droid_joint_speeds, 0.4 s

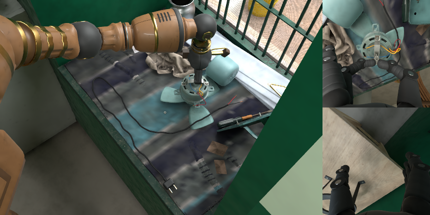R joints 26 0 89 0 -115 -90, 579 -237 276, 0 0 -100, 0 100 0, 126, tips 0 -75 145, 23 74 147, 0 74 147, -23 74 147. L joints 17 43 59 41 -84 75, 487 619 171, 0 0 -100, 10 -99 0, 2, tips 0 12 128, 23 -94 137, 0 -8 130, -23 -91 138. Torso joints 888. Camera 445 -69 1093, -6 51 -86, 99 11 0

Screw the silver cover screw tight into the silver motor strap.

[0.00, 0.00, 0.00, 0.00, 0.00, 0.00, 0.00, 0.000, 0.000, 0.000, 0.000, 0.000, 0.000, 0.000, 0.000, 0.000, 0.000, 0.000, 0.000, 0.00, 0.00, 0.00, -0.01, 0.00, -1.90, 1.00, 0.000, 0.000, 0.000, 0.000, -0.009, -0.006, 0.000, 0.000, 0.000, 0.000, -0.007, -0.004, 0.000]
